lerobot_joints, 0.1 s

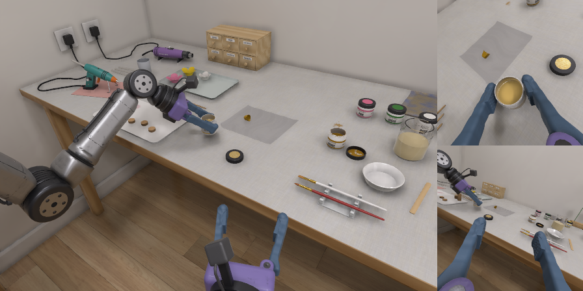R joints 55 13 -83 81 -117 -7 -6, 530 169 111, 38 93 0, 93 -38 0, 78. L joints 12 19 39 99 35 -77 149, 511 566 50, 76 4 -65, 5 -100 0, 40. Torso joints 156. Camera 453 -128 490, 9 79 -60, 99 -15 -5
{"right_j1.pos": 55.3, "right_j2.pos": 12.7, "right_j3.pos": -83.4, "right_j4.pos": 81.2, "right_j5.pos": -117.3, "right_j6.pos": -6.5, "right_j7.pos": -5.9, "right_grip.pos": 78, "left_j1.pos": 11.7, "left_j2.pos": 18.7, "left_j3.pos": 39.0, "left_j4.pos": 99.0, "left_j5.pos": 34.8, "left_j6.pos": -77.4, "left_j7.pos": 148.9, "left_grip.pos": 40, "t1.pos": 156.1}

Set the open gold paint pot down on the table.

{"right_j1.pos": 55.3, "right_j2.pos": 12.7, "right_j3.pos": -83.4, "right_j4.pos": 81.2, "right_j5.pos": -117.3, "right_j6.pos": -6.6, "right_j7.pos": -5.9, "right_grip.pos": 78, "left_j1.pos": 10.8, "left_j2.pos": 17.4, "left_j3.pos": 39.2, "left_j4.pos": 97.5, "left_j5.pos": 34.6, "left_j6.pos": -74.7, "left_j7.pos": 147.3, "left_grip.pos": 30, "t1.pos": 156.1}
